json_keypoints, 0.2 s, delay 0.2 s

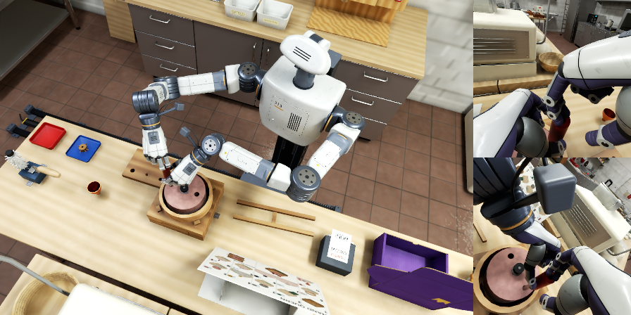R 569 -260 1158, 0 1 -100, 68 73 1, 29, tips 15 25 125, 24 69 125, 6 69 125, -10 40 66, -22 39 59. L 590 -237 1106, 13 -66 -74, -97 -22 3, 24, tips 15 -20 125, 15 -74 125, 7 -44 74, -10 -40 66, -21 -39 60. Base. Camera 937 243 2134, -46 -26 -85, -55 83 4
{"right": {"points": [568.8, -260.8, 1277.5, 552.5, -278.2, 1157.3, 586.2, -241.9, 1157.7], "thumb": [14.6, 24.5, 124.5], "index": [24.2, 69.4, 124.7], "middle": [6.4, 68.6, 125.2], "ring": [-9.7, 40.0, 65.6], "little": [-21.6, 38.9, 59.2]}, "left": {"points": [574.2, -158.1, 1195.1, 568.6, -242.3, 1107.0, 611.4, -232.5, 1105.9], "thumb": [15.5, -19.7, 124.7], "index": [15.1, -73.6, 125.5], "middle": [6.5, -43.7, 73.7], "ring": [-10.0, -40.4, 66.1], "little": [-21.4, -38.8, 59.5]}, "base": [0.0, 0.0, 0.000]}

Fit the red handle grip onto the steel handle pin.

{"right": {"points": [569.9, -260.6, 1274.6, 552.4, -278.6, 1154.6, 586.9, -241.5, 1154.7], "thumb": [14.6, 24.7, 124.5], "index": [23.5, 69.2, 125.2], "middle": [6.5, 71.6, 126.3], "ring": [-9.8, 40.1, 65.8], "little": [-21.2, 39.0, 59.0]}, "left": {"points": [573.9, -158.5, 1176.7, 568.3, -242.7, 1088.6, 611.0, -233.0, 1087.5], "thumb": [15.2, -19.6, 124.7], "index": [15.0, -73.6, 125.5], "middle": [6.5, -43.9, 73.6], "ring": [-10.1, -40.2, 65.5], "little": [-20.7, -39.4, 59.7]}}
